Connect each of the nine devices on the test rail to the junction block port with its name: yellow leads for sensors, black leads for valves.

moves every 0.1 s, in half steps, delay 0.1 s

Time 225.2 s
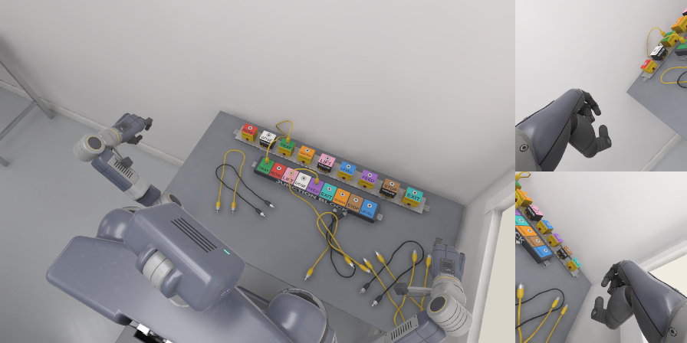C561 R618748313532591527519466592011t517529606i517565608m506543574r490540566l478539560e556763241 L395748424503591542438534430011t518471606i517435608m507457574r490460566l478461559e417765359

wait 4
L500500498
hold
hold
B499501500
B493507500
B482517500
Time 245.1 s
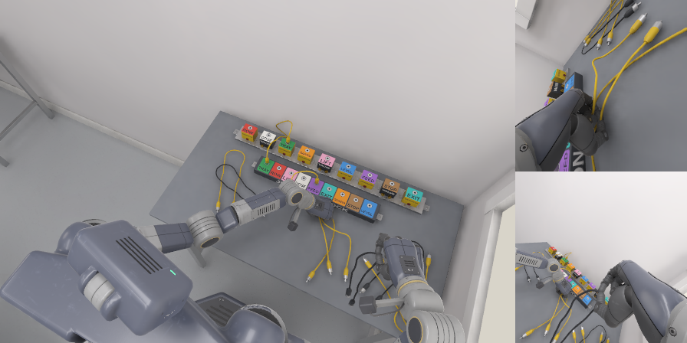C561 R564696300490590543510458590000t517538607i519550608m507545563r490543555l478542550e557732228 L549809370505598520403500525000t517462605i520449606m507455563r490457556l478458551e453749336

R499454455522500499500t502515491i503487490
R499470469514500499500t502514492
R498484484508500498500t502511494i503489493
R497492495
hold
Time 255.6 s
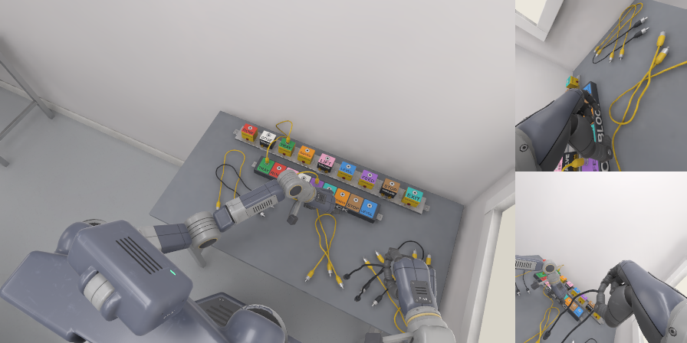C561 R564691295492586551510450586000t517538607i519550608m507545563r490543555l478542550e556733226 L547786368505598520403500525035t515488611i515419612m506457574r490460566l479461560e451751336

L490438492
L493466496
L496486499
L496494499
L498496499
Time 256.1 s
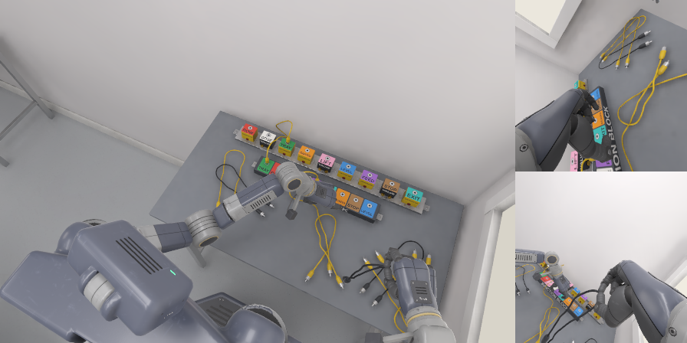C561 R564691295492586551510450586000t517538607i519550608m507545563r490543555l478542550e556733226 L546777367505598520403500525036t515488611i515418612m506457574r490460566l479461560e452749337

L498498499
hold
hold
hold
hold
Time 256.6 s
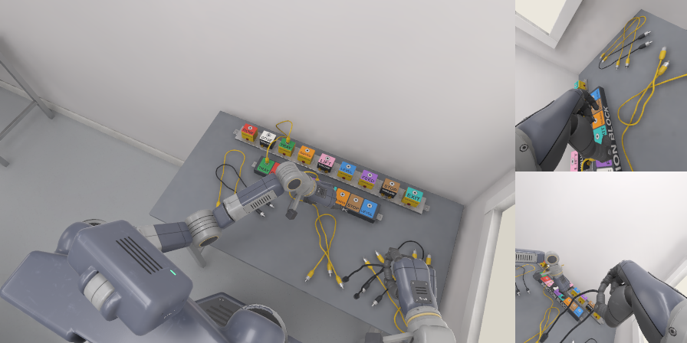C561 R564691295492586551510450586000t517538607i519550608m507545563r490543555l478542550e556733226 L546777367505598520403500525036t515488611i515418612m506457574r490460566l479461560e452749337

hold
hold
hold
hold
hold
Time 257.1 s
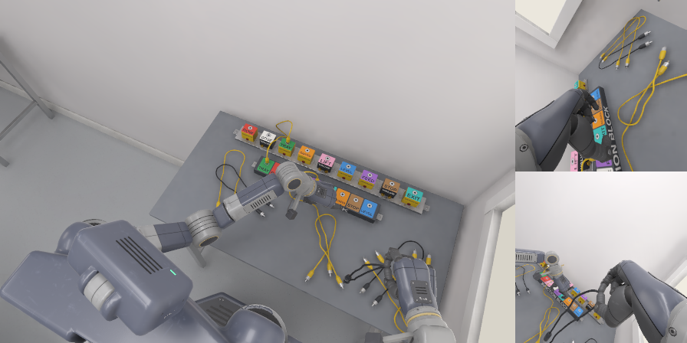C561 R564691295492586551510450586000t517538607i519550608m507545563r490543555l478542550e556733226 L546777367505598520403500525036t515488611i515418612m506457574r490460566l479461560e452749337

hold
hold
hold
hold
hold
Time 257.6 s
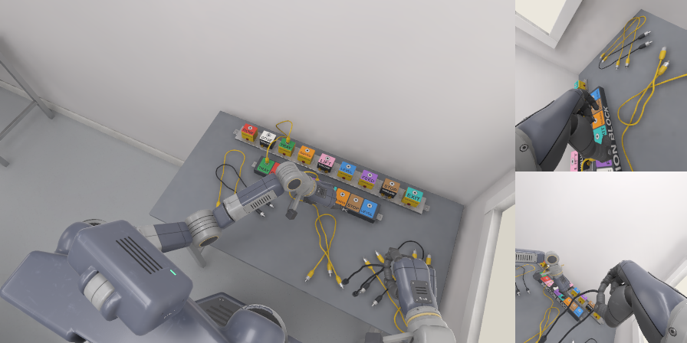C561 R564691295492586551510450586000t517538607i519550608m507545563r490543555l478542550e556733226 L546777367505598520403500525036t515488611i515418612m506457574r490460566l479461560e452749337

hold
hold
hold
hold
hold
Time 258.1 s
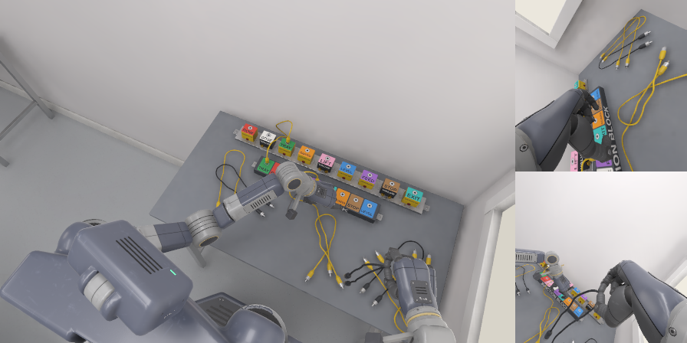C561 R564691295492586551510450586000t517538607i519550608m507545563r490543555l478542550e556733226 L546777367505598520403500525036t515488611i515418612m506457574r490460566l479461560e452749337

hold
hold
hold
hold
hold
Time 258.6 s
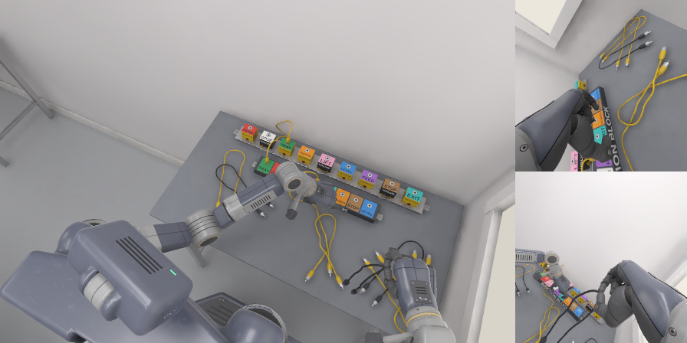C561 R564691295492586551510450586000t517538607i519550608m507545563r490543555l478542550e556733226 L546777367505598520403500525036t515488611i515418612m506457574r490460566l479461560e452749337

hold
hold
hold
hold
hold
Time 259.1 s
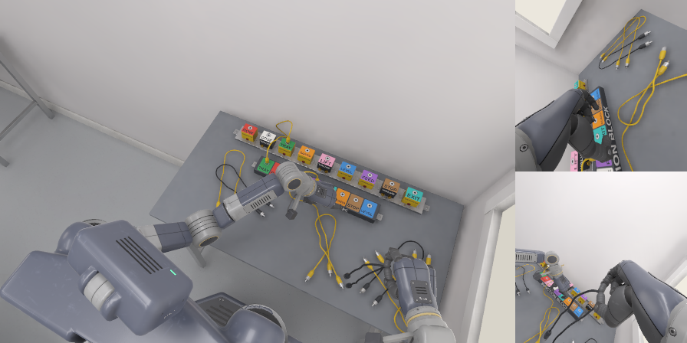C561 R564691295492586551510450586000t517538607i519550608m507545563r490543555l478542550e556733226 L546777367505598520403500525036t515488611i515418612m506457574r490460566l479461560e452749337

hold
hold
hold
hold
hold
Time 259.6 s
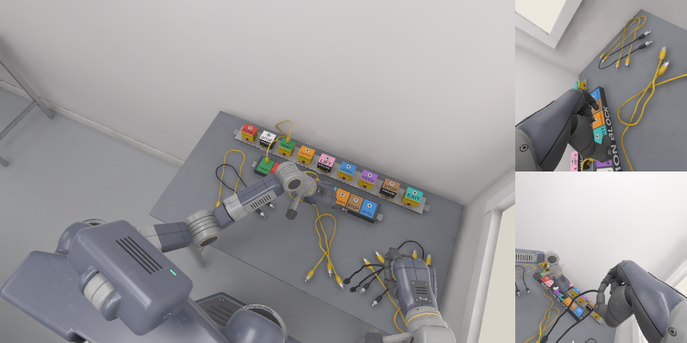C561 R564691295492586551510450586000t517538607i519550608m507545563r490543555l478542550e556733226 L546777367505598520403500525036t515488611i515418612m506457574r490460566l479461560e452749337

hold
hold
hold
L490496502t500498497i501503496
L479494507500498498500t502489495i502511495
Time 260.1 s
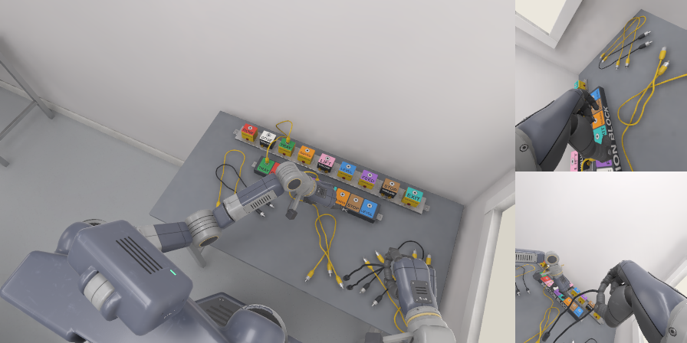C561 R564691295492586551510450586000t517538607i519550608m507545563r490543555l478542550e556733226 L546777368505598520403500525035t515487611i515420611m506457574r490460566l479461560e452750337

L455490517499494494500t502488496i502512497e476530494
L431484528498488492500t501489498i501509499
L412478536500486490500t501492499i501505500
L403476541499486488500t500499500i500502499
L401478539500484490500t500498498i501508497m500500498r500500498l500500498
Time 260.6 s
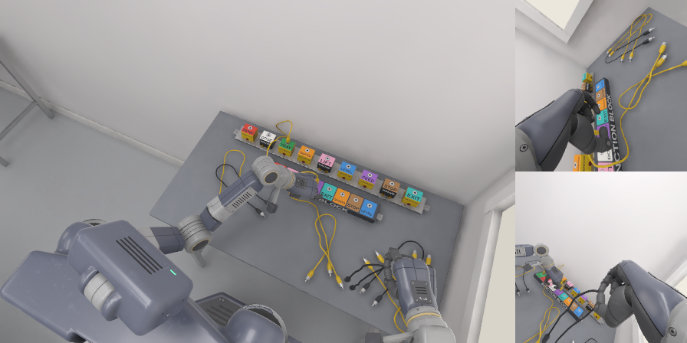C561 R564691295492586551510450586000t517538607i519550608m507545563r490543555l478542550e556733226 L527772376512597520401509515013t517473607i517433608m506457574r490460566l479461560e440761336

L403478539500484490500t500501500i500502500m500500501r499500500l500499500
R497500503 L403476541500484490500t500499500i500500501m500500501r500500501l500500501
R492506508498498500500 L403476541501484489500t501493498i501506498m500500499r500500499l500500499
R481516523498494500500 L403478541501484489500t500498500i500500501m500499500r501500500l500501500
R470528538498492500500 L403478541501484489500
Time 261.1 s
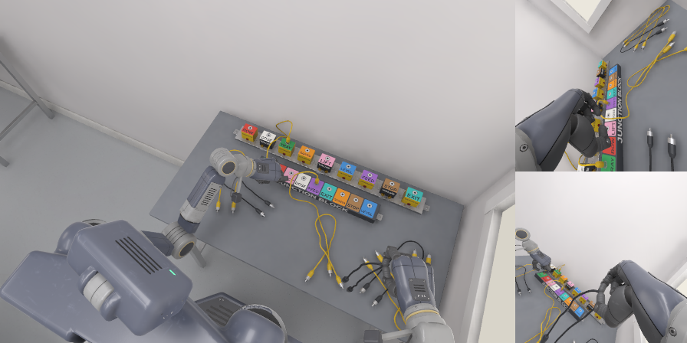C561 R562694298490586550507451587000t517538607i519550608m507545563r490543555l478542550e556734228 L498765389520595524402521498008t517469605i518437607m506456573r490460565l479461559e427770334

R464538552496490499500 L403478541501484489500m500500501r500500501l500500501
R459542560494488500500e500522527 L403478541501486489500
R458544562494488500500e499524527 L403476539501486489500
R458546562496488501500t502513493i503488492e498526532 L403476539501484489500
R457546560496488501500 L403478539503484489500
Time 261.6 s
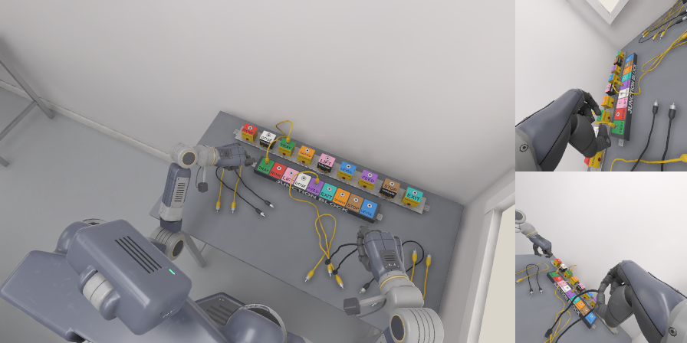C561 R552705314485588544499455589000t517538607i519550608m507545563r490543555l478542550e556741236 L475760399525593528406530485010t517471606i518435608m506456574r490460566l478461560e418773333

R457544560496488499500t502515491i503487490 L404478538503484489500
R458544562496488499500 L404478538504484491500
R458544562496488499500t502512493i503489492 L403478541504484491500
R458544562496488499500t502514492i503487491 L403476541503484489500e490492519
R458544562496488499500t502516490i503486489 L404476538504484491500
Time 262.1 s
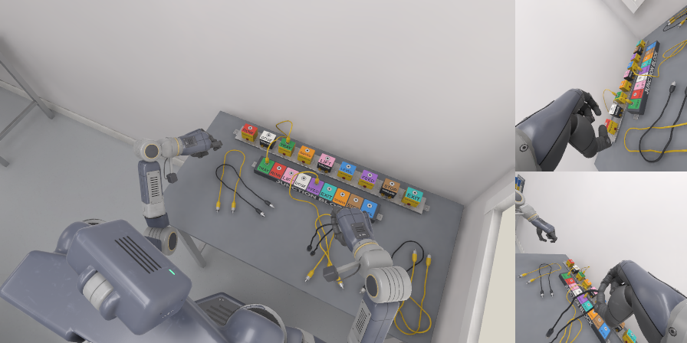C561 R541718331480590538488460591000t517538607i519550608m507545563r490543555l478542550e555747247 L448753411530588536413541472010t517471606i518435608m506456574r490460566l478461560e413773337

R459546560496488499500t503518488i504484487 L412480534504486491500
R459546558496488499500t503520487i504482485e497512536 L423484532504486493500
R454546555495486497500t504522485i505481483e496508534 L449488519503490495500
R450546548495484497500t504522484i505480482e494510534 L475492508501496498500
R444546533493482498500i505480483 L490496502
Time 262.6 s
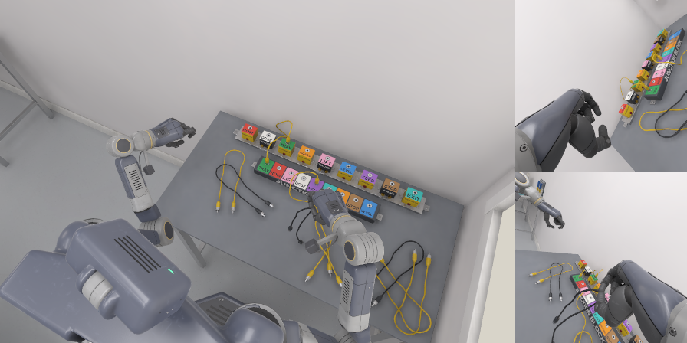C561 R529732347477593530475465590000t517539606i519550608m507545563r490543555l478542550e554750257 L432749419532585541419547465010t517471606i518435608m506456574r490460566l478461560e410771341

R436548518493480498500
R431548511493478496500t503518488i504483486m500500499
R428548510491476496500t502514491i503486490l500501499
R428548508491476496500t502511494i502489493
R428548508493478496500e493504529
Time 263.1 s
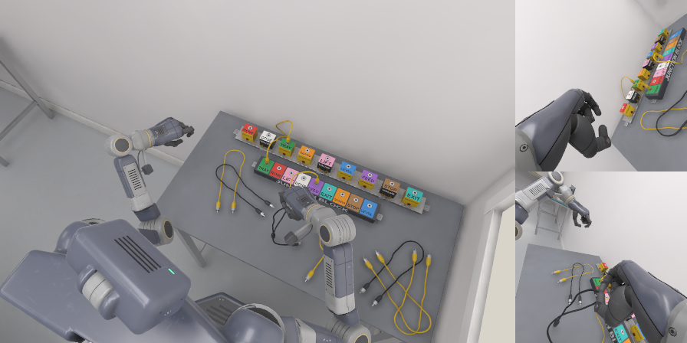C561 R510746351475595516454474585000t517538607i519550608m507545562r490544555l478543550e550754265 L431749419531585541419547465010t517471606i518435608m506456574r490460566l478461560e410771341

R428548510492478494500l500499501
R430548509492476494500i502489492
R428550508492476494500m500500501r500500501
R430552507492478494500
R436558508495480495500l501500500
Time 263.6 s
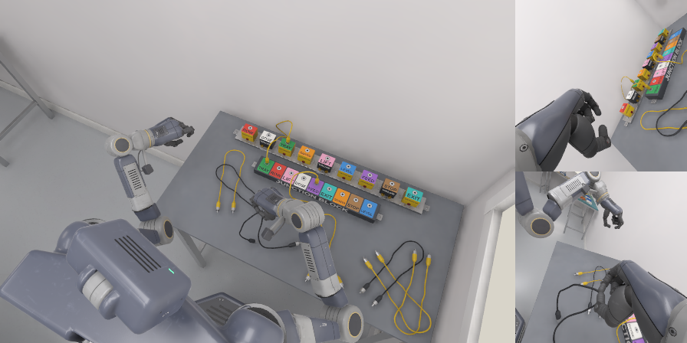C561 R489762354479598502434484573000t517538607i519550608m507545563r490544556l477542551e548755275 L431749419531585541419547465010t517471606i518435608m506456574r490460566l478461560e410771341

R440562507495482495500
R444564506497482495500e482508525
R446566505497484495500e481508523
R448568507497484495500t502514492i503487491e477510524
R448568507497484495500t502516490i503485489e476510527
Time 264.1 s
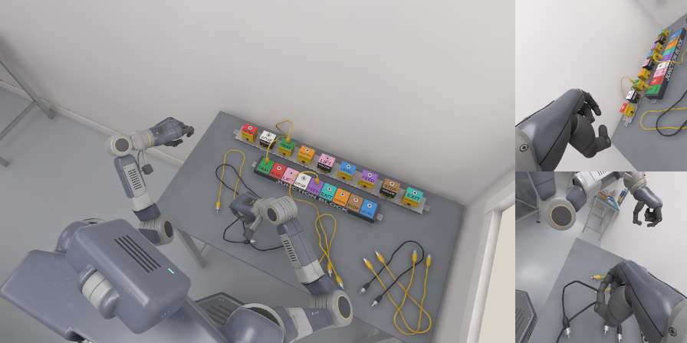C561 R473781356484599494421491561000t517538607i519550608m507545563r490544556l478542551e542758282 L431749419531585541419547465010t517471606i518435608m506456574r490460566l478461560e410771341

R446570505497484495500t503518488i504484487e474508527
R446568505497484495500t503520487i504482485e472508530
R448568505497484495500t504522485i505480483e471506534
R448568505499484494500t504522484e469504534
R452560506499486494500
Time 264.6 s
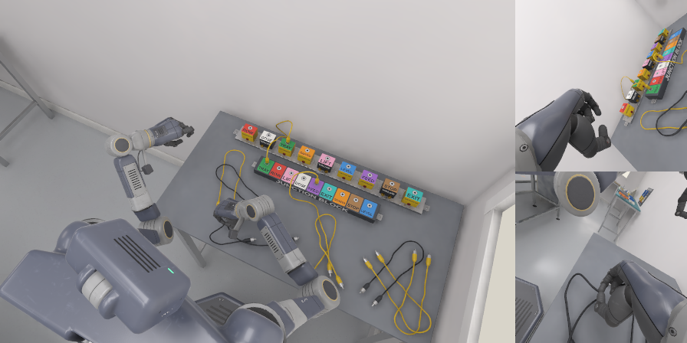C561 R459800358491599489412498548000t517539607i519550608m507545563r490544556l478542551e534760291 L431749419531585541419547465010t517471606i518435608m506456574r490460566l478461560e410771341

R462550503499490496500
R475530500500494498500
R489514499i505480483
Rt504520486i505481484
Rt503516490i504484488m500500499r500500499
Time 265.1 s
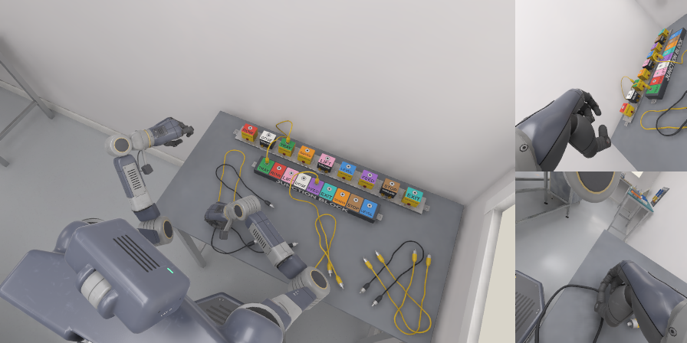C561 R454806359493599488411500545000t517539607i519550608m507545563r490544556l478542551e529760295 L431749419531585541419547465010t517471606i518435608m506456574r490460566l478461560e410771341

R501498498500498500500t502512493i503488492l500501499
Rt502511494i502489493
hold
Rl501500501
Ri502489492m500500501
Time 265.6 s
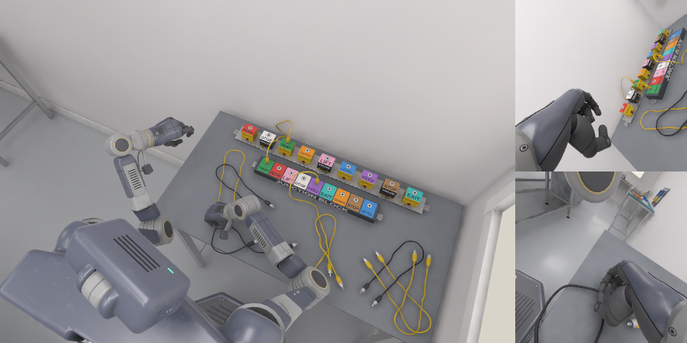C561 R454806359494599487410500544000t517538607i520550608m507545562r490544555l478542550e529760296 L431749419532585541419547465010t517471606i518435608m506456574r490460566l478461560e410771341

R501500498 L503498495
R503500497
hold
hold
Rl500499500
hold
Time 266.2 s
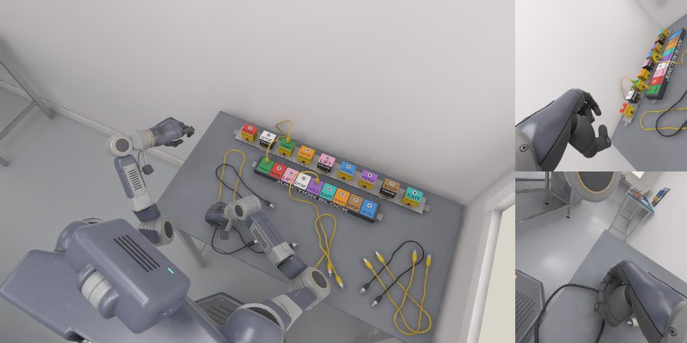C561 R455806359494599487410500544000t517538607i519550608m507545563r490543555l478542550e530760295 L432749419532585541419547465010t517471606i518435608m506456574r490460566l478461560e410771341

Rt502509495i502492494r500499501l500499501
Rt500498500i499505499m500500503r500498504l500500503
Rt499484502i497522501m500497507r500498507l501498506
Rt498478502i497525501m500498510
Rt498481502i497522501
Rt500489500m499501505r500500502l500500502
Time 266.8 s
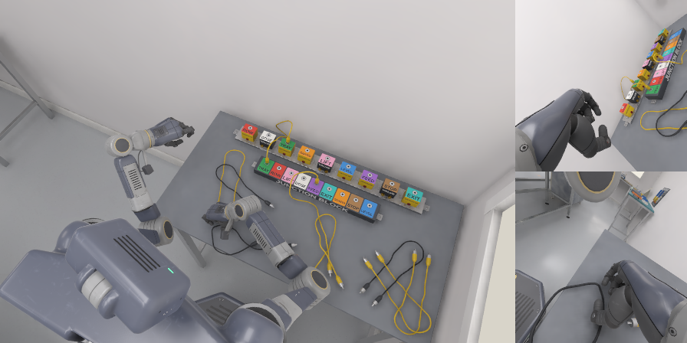C561 R455806359494599487410500544029t515517609i516578609m507543573r490541562l478539557e530760295 L432749419531585541419547465010t517471606i518435608m506456574r490460566l478461560e410771341

Rt500496499i500504499r500500502
Rm500500501r500500502l500500502
Rr500500502
hold
R501496498r500499501l501500501
R501492498r500499501
R501480498
